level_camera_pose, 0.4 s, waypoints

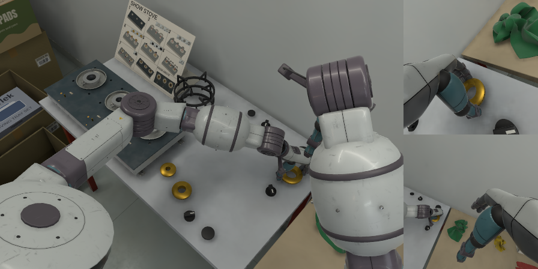R 287 601 486, 0 100 0, 77 0 63, 119, tips 21 -14 152, 30 130 154, 6 130 155. L 356 1162 741, 1 100 1, -96 1 -30, 79, tips 22 -7 153, 30 -105 155, 6 -106 155. Base. Camera 1183, 1 78 62, 100 -1 0
R572650372500600500577500563119t500500500i500500500m500500500 L589791435501600501404501470079t500500500i500500500m500500500 B500500500

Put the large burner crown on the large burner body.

R571650372500600500577500563119 L589784435501600501405501470064t500489500i500507500m500505500
